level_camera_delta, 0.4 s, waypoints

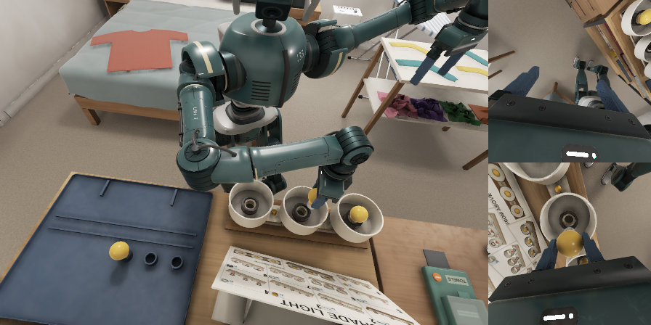R 234 545 291, -2 100 -2, 25 2 97, 47. L 531 335 562, 0 100 0, -89 0 -46, 110. Base. Camera 736, 5 81 58, 100 -7 0

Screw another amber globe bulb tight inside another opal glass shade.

R488537503500501500495 L499499499 B500500500
